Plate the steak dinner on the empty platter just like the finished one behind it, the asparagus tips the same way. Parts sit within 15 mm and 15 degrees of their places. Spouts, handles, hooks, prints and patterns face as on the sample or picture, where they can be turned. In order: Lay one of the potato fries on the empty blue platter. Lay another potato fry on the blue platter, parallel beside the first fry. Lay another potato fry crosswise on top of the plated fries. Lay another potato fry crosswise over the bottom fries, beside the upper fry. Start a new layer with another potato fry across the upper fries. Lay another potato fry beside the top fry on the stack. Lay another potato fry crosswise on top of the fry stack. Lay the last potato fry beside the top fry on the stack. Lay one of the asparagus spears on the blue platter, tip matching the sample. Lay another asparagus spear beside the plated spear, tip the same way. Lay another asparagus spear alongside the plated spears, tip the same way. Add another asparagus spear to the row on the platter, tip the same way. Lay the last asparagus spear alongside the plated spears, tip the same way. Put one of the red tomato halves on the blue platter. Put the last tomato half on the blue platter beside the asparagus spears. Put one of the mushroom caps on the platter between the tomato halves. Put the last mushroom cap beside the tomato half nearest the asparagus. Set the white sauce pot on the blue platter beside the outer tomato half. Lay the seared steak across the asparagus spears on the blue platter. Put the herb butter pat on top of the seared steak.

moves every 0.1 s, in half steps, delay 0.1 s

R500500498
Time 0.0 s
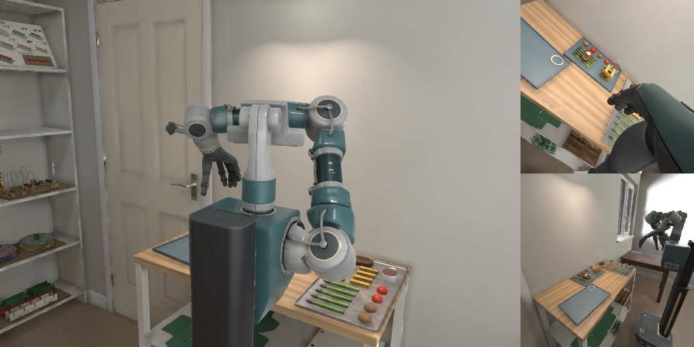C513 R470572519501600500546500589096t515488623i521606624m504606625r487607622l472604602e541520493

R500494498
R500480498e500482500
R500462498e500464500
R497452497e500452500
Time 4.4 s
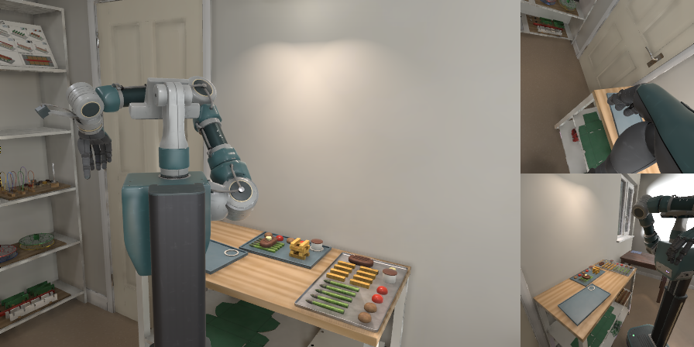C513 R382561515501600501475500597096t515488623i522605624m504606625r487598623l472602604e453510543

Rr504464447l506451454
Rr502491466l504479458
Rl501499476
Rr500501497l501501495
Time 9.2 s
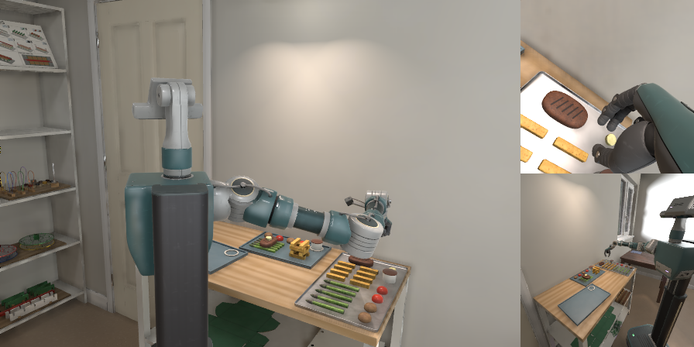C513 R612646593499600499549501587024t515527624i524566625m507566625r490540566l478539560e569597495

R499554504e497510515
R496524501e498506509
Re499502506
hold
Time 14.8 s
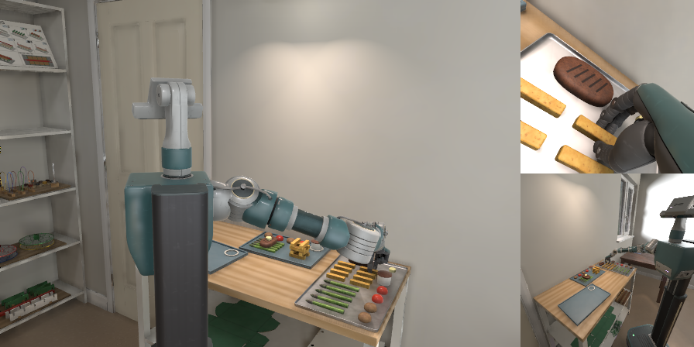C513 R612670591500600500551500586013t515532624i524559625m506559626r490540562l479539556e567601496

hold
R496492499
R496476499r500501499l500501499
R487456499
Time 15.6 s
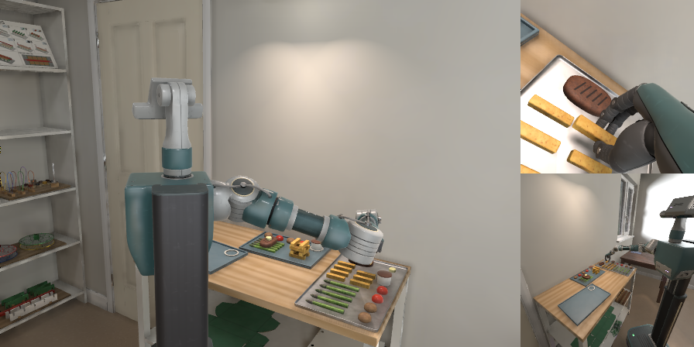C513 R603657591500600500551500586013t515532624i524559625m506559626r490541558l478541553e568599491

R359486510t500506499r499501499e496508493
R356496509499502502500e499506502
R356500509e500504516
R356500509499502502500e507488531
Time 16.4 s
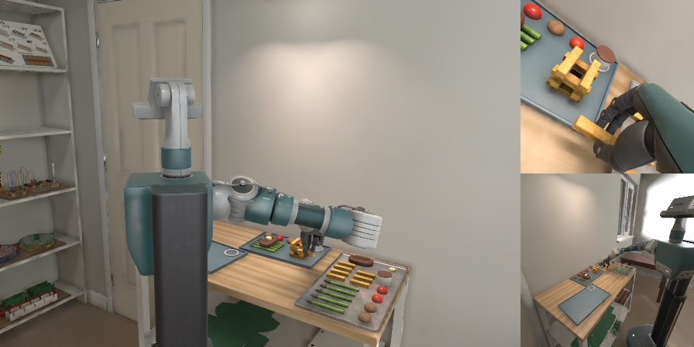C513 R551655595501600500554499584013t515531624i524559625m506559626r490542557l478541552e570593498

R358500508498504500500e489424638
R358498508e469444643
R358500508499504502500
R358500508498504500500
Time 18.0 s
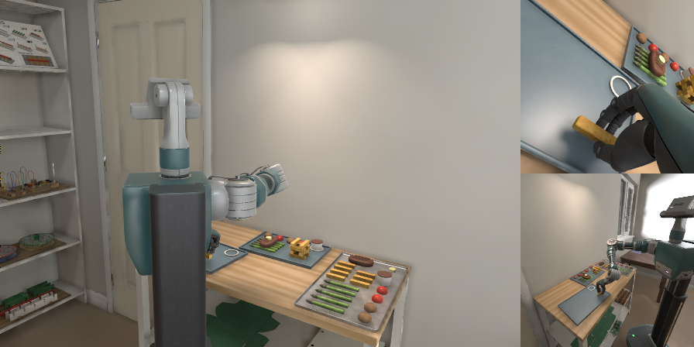C513 R451662603500600500559500581013t515531624i524559625m506559626r490542557l478541552e512580581

hold
R499498496
hold
R498500500500502500500
R497504503500504500500
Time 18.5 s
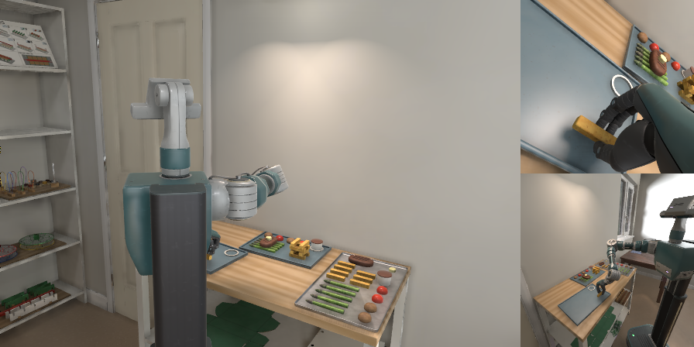C513 R451663603500600500559500581013t515531624i524559625m506559626r490542557l478541552e512581581

R495508505500504500500
R493508506
R495508505
R496508501
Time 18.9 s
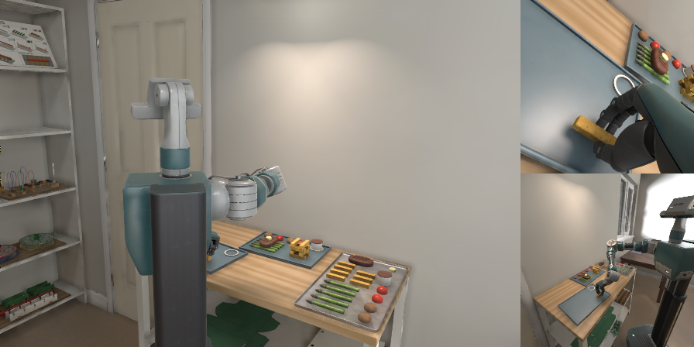C513 R450665604500600500561500580013t515531624i524559625m506559626r490542557l478541552e511582581

R498510499
R498510499
R500510500
R504510499
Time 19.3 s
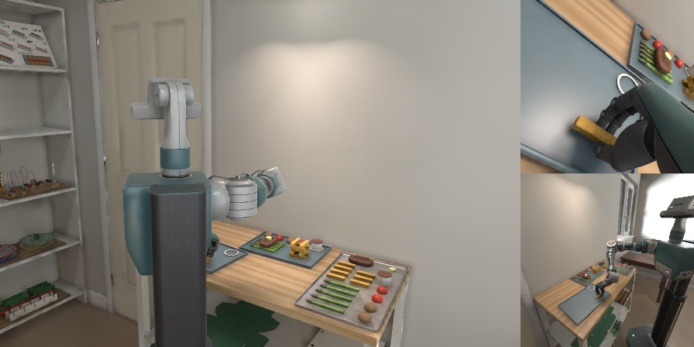C513 R450667604500600500561500580013t515531624i524559625m506559626r490542557l478541552e510583581

R504510499
R501510498
R500508498
R500504498
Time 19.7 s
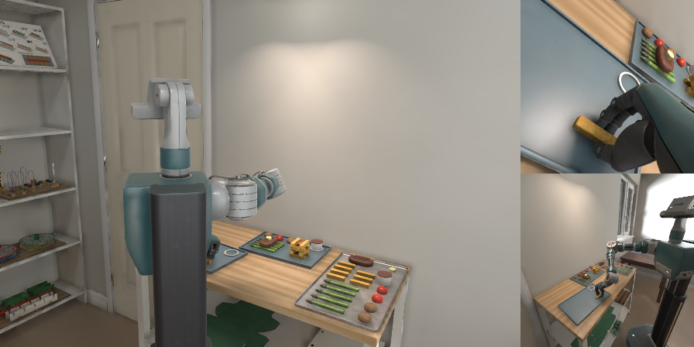C513 R450669605500600500561500580013t515531624i524559625m506559625r490542557l478541552e510585581

R500498498
hold
hold
hold
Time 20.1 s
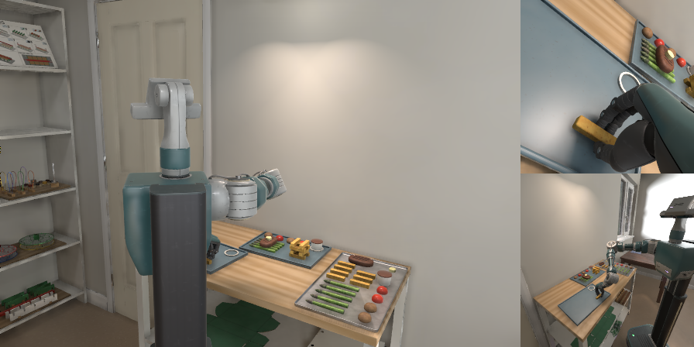C513 R450669605500600500560500580013t515531624i524559625m506559625r490542557l478541552e510585581

hold
Rt500507498m500497498
Rt500505499i499498500m500498499
Rt500501500i500499500m500499500
R499496496t500499500i500501500m500501500
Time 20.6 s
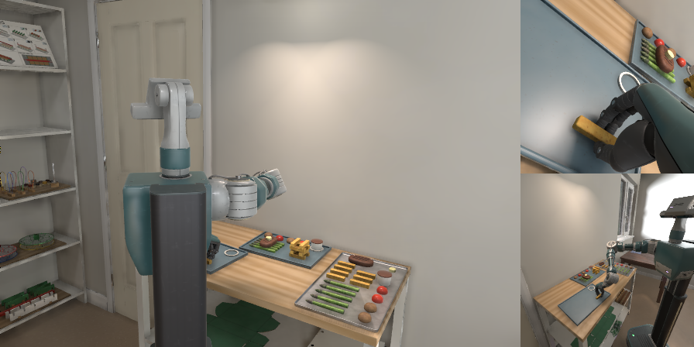C513 R450669605500600500561500580013t514531624i524559625m506559625r490542557l478541552e510585581

R499492496t500498500m500501500
R498486499t500498500i500502500m500502500
R498476499t500498500i500503500m500503500
R503466497t500497500i500505500m500506500r500499502l500500501
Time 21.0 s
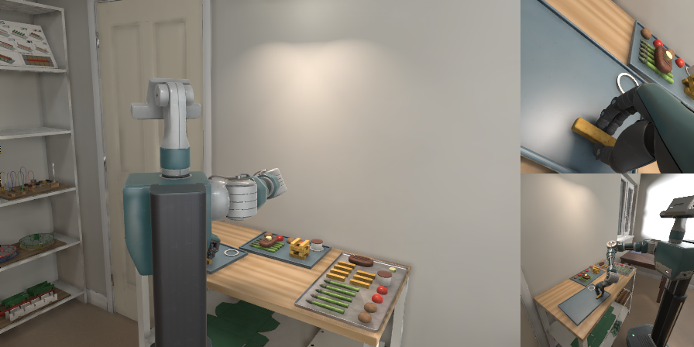C513 R450667605500600500561500580017t514529625i524561625m506561626r490542557l478541552e511584581

R519458494t501498500i500505500r500499504l501498503
R541456491l501497503
R579464486l501499505e579472469
R610480481500498500500r500500502e610472450
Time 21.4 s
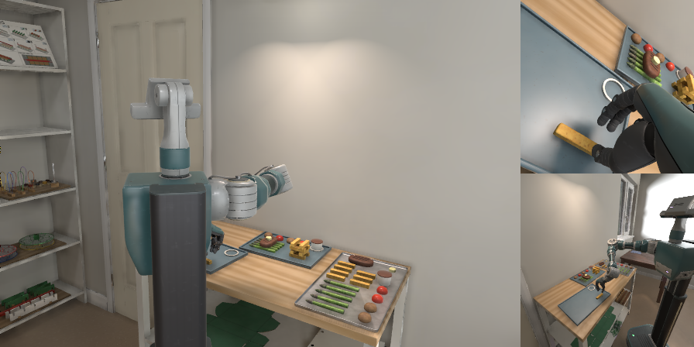C513 R456659604500600500561500580024t515527625i524566625m506566626r490541561l479539555e516580580

R628492478r500500502e624478432
R632498478500496500500r500500502l500500502e628486415
R632500478r500500502e623496400
R633498480502496500500t500501500r500500502e617496385
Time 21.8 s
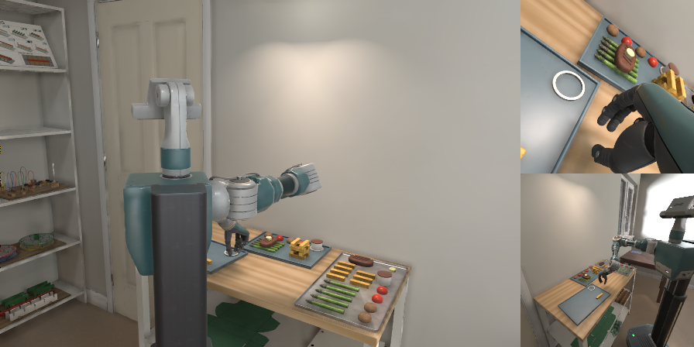C513 R482658600500600500559500581025t515527625i524566625m506566626r490541563l479539559e539576567

R635500479r500500502e608498372
R635500479502496500500e597502359
R632500478500496500500r500499501
R633498480500496500500
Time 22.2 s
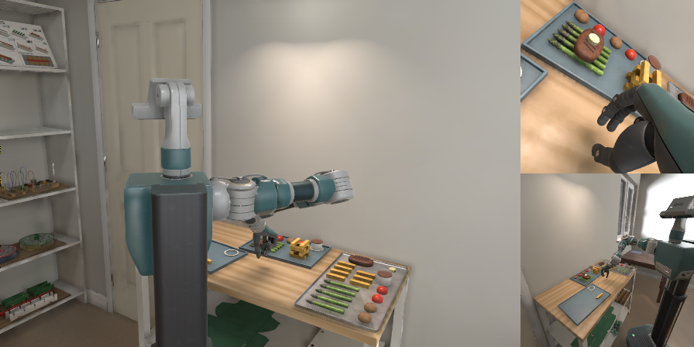C513 R509658596500600500557500582024t515528625i524566625m506566626r490541565l478539559e560576542

R635498479502496500500
R635498479502496500500
R635498479502496500500e518514366
R635498481502496500500
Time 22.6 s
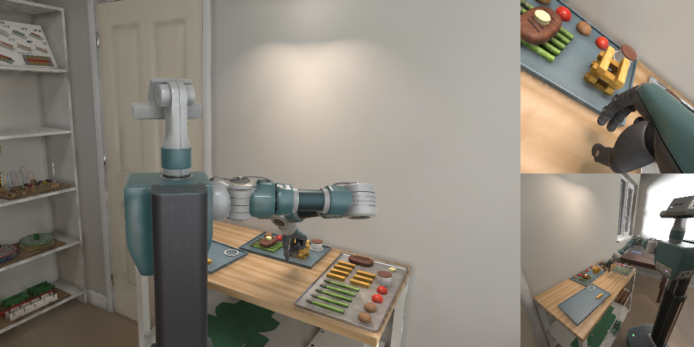C513 R537657592500600500554500584024t515528625i524566625m506566626r490540566l478539559e571578513

R635498481
R635498481502496500500
R635498481e496494437
R637498481501496498500e496492456
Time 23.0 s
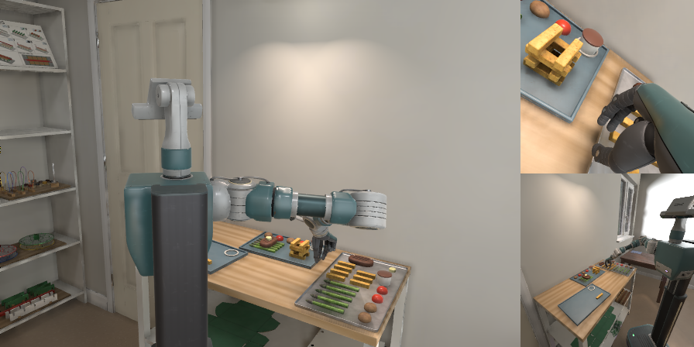C513 R561657589499600500553501585024t515528625i524566625m506566626r490540566l478539559e571578493

R635498481e498488472
R633500481501498498500
R625508481
R609516483501498498500
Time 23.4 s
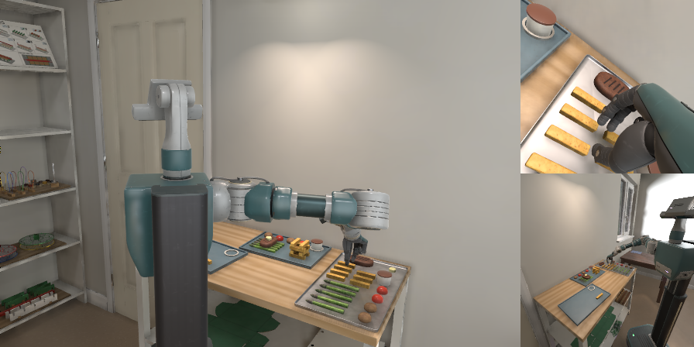C513 R591658585500600500551501586024t515528625i524566625m506566626r490540566l478539559e571576487

R573526489
R538530495
R512522499
hold
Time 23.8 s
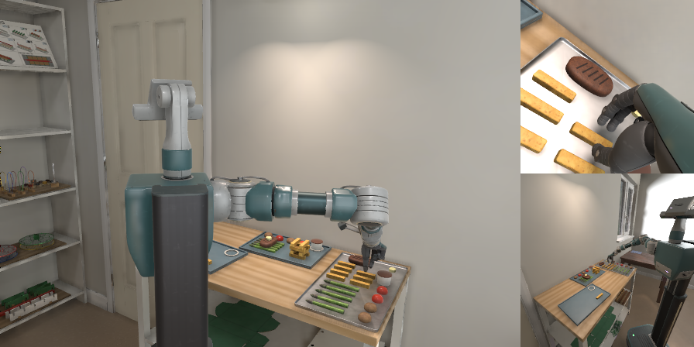C513 R605663582500600500550500587024t515528625i524566625m506566626r490540566l478539559e571575491

hold
hold
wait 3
R494500499
hold
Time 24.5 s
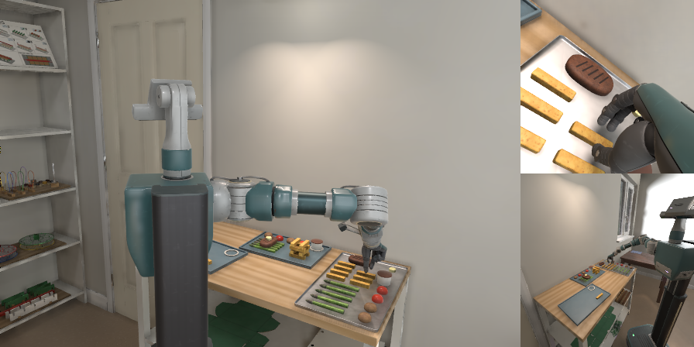C513 R605663583500600500550500587024t515528625i524566625m506566626r490540566l478539559e571575492

hold
hold
R496500499
R494504501
R493506504
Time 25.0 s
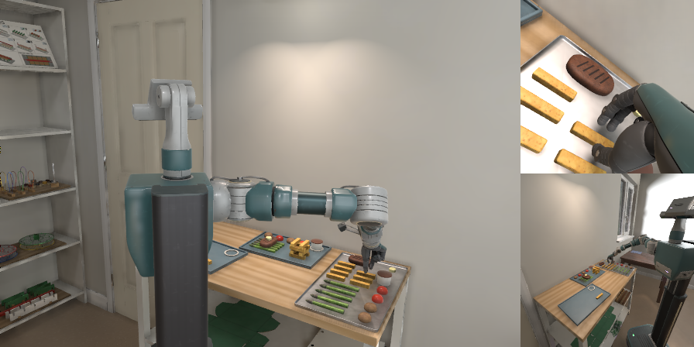C513 R605664583500600500550500587024t515528625i524566625m506566626r490540566l478539559e571575492

R495508503
R496510501
R496512499
R496512499
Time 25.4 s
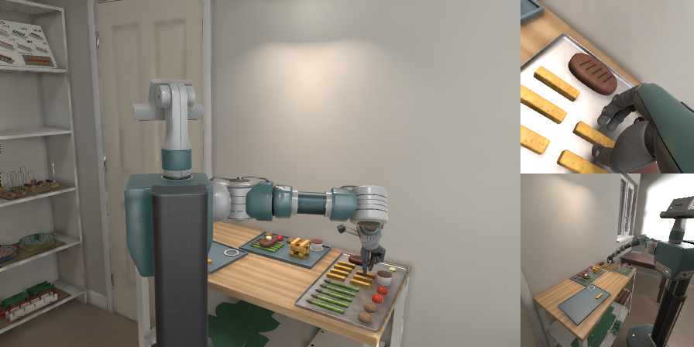C513 R605666583500600500550500587024t515528625i524566625m506566626r490540566l478539559e571575493

R496510499
R496510499
R496510501
R498510500
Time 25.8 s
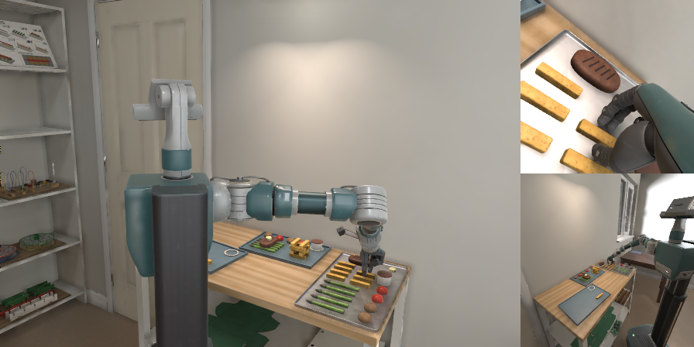C513 R604668583500600500550500587024t515528625i524566625m506566626r490540566l478539559e571575494

R500510500
R500510498
R498512500
R496498499
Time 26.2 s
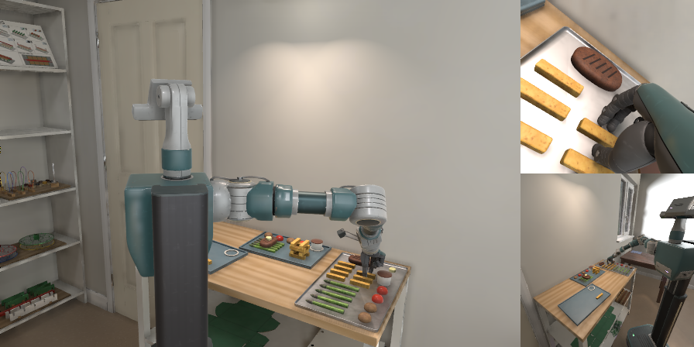C513 R605670583500600500550500587024t515528625i524566625m506566626r490540566l478539559e572576496

R498498499
hold
hold
hold
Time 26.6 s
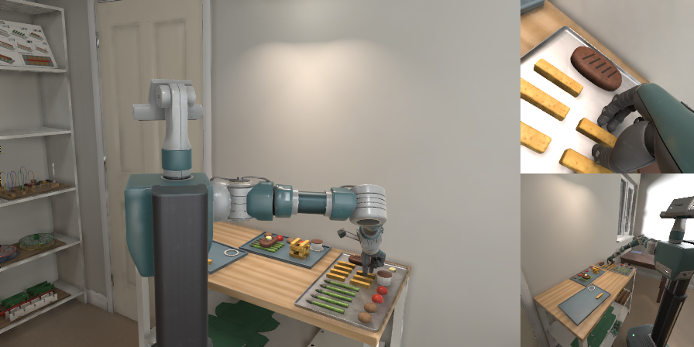C513 R605670583500600500550500587024t515527625i524566625m506566626r490540566l478539559e572575496

hold
Rt500502500i500498500m500498500
Rt500506500i500495500m500495500
Ri500495500m500495500
Rt500505500i500495500m500494500
R496498499t500505500i500494500m500494500
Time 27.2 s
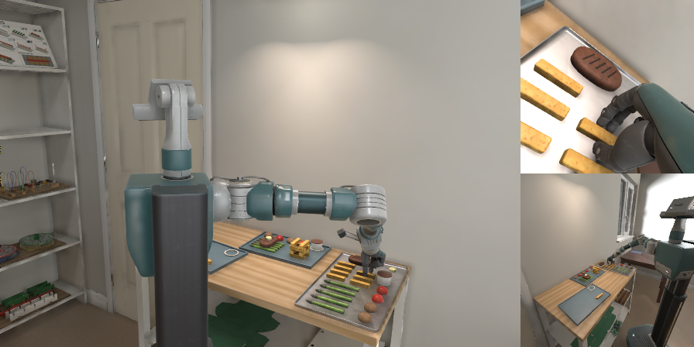C513 R605670583500600500550500587016t515532625i524562626m506562626r490540566l478539559e572575496

Rt500501500i500498500m500499500
Rt500506498i499498499m500498498r500500499
Rt501510497i499498499m500497498r500500497l501500497
Rt501509497i499497499m500497498
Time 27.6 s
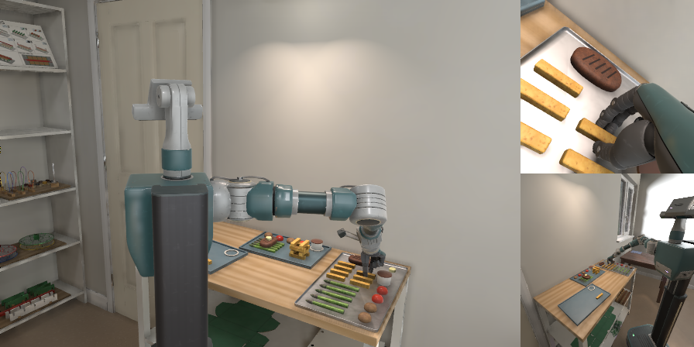C513 R605670583500600500550500587014t515532625i524560626m506561626r490540566l478539559e572575496

Rt501509498i499495499m500495499r500500497
Rm500495498r500500497l501500498
Rl501501498
Rr500500497l500501498
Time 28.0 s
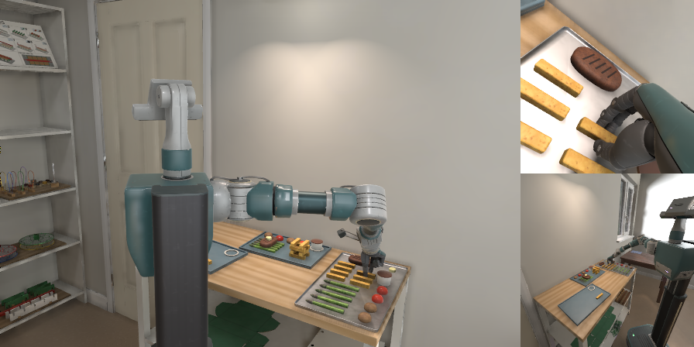C513 R605670583500600500550500587012t515533625i524560626m506561626r490540563l479539556e572575496

hold
R496492499r500501498l500501498
R496474499
R480454503
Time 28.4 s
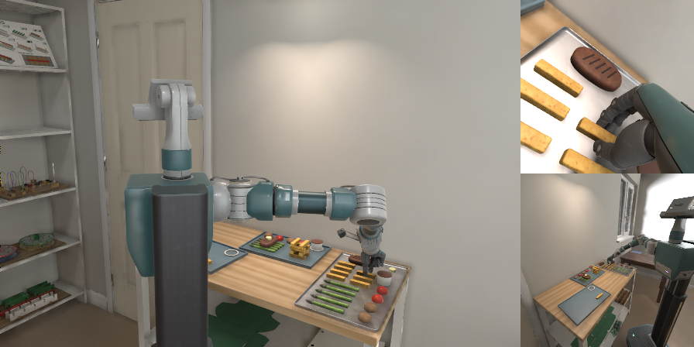C513 R605669584500600500550500587012t515533625i524560626m507560625r490540559l479540554e572575496

R448440508r500501499l500501499
R411442514
R381460519500502502500e499508486
R362482526r500501499
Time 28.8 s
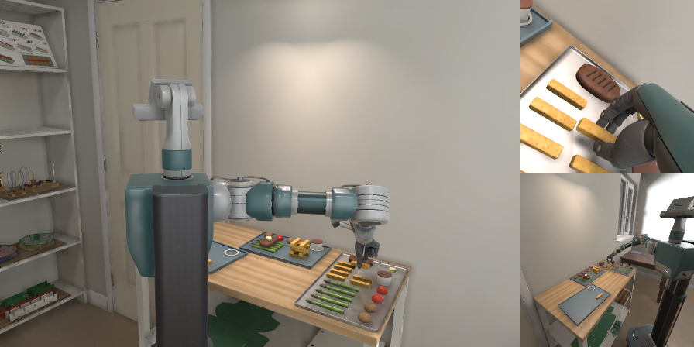C513 R597659585500600500550500587012t515533625i524560626m507560625r490541558l478541552e571574490

R354496528499502502500
R354500528498502500500
R354500528498502500500
R356500527498502500500
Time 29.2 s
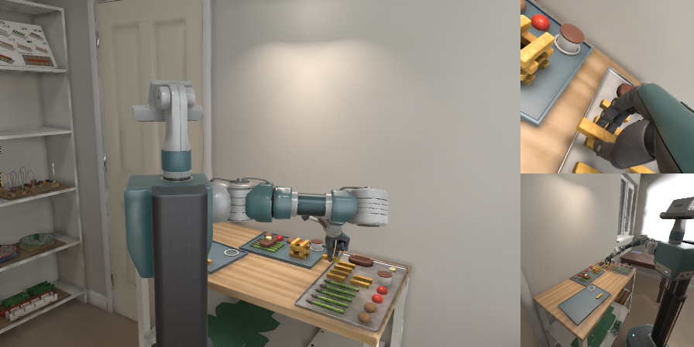C513 R569657591500600501551499586012t515533625i524560626m507560625r490542557l478542552e571576493

R356500527498504500500
R356500527498504500500
R356500527
R356500527498502500500
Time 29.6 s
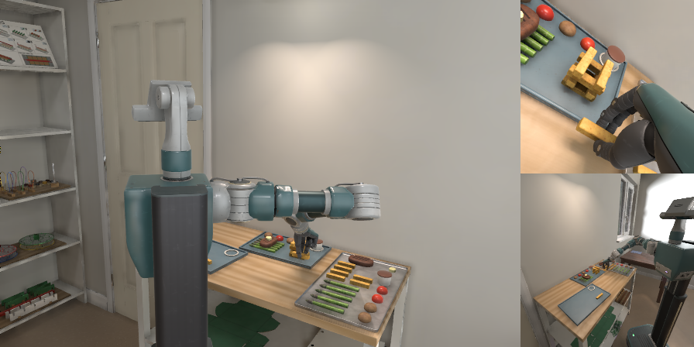C513 R541657596500600501554499584012t515533625i524560626m507560625r490542557l478542552e571577510

R358500525498504500500e458498637
R358498525e443494643
R358498527500502500500e428492640
R358498527500502500500
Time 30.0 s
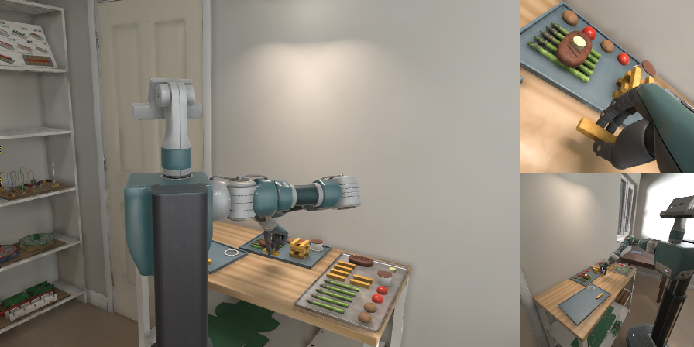C513 R512657602500600500555500583012t515533625i524560626m507560625r490542557l478542552e563577538

R358498527498504500500
R358498525
R358500525500502500500e382508601
R360504524500502500500e377508588
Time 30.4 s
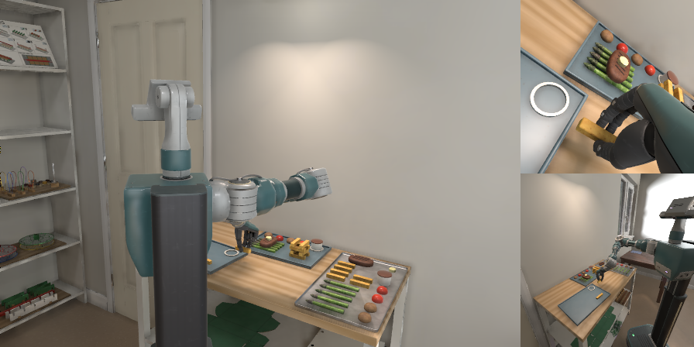C513 R484657608500600500557500582012t515533625i524560626m507560625r490542557l478542552e544578563

R370514524
R393526518
R433536511
R468536505
